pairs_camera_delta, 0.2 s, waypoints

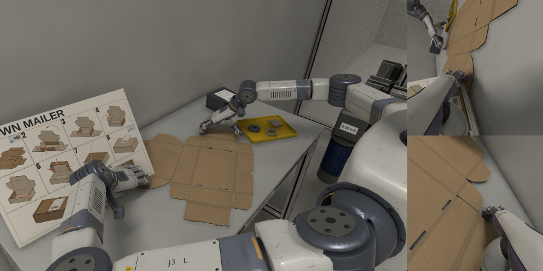R 73 1 1162, 8 80 59, -98 -3 18, 96, tips 15 -36 106, 21 130 107, 4 130 108, -13 131 105, -30 124 84. L -250 185 871, -35 57 75, -71 36 -61, 96, tips 14 36 107, 21 -130 107, 4 -130 108, -13 -130 104, -31 -125 83. Base. Camera 675, 7 -82 -57

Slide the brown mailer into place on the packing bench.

R: position x=-2 y=-1 z=+5 rotation rx=+0.3 ry=-0.6 rz=-0.1 thumb thumb_x=+0 thumb_y=+0 thumb_z=+0 index index_x=+0 index_y=+1 index_z=+0 middle middle_x=+0 middle_y=+0 middle_z=+0 ring ring_x=+0 ring_y=+0 ring_z=+0 little little_x=+0 little_y=+0 little_z=-1 | L: position x=+0 y=+0 z=+0 thumb thumb_x=+0 thumb_y=+0 thumb_z=+0 index index_x=+0 index_y=+0 index_z=+0 middle middle_x=+1 middle_y=+0 middle_z=+0 ring ring_x=+0 ring_y=+0 ring_z=+0 little little_x=+0 little_y=+0 little_z=+1 | base forward=+0 left=+0 turn_left=+0.0
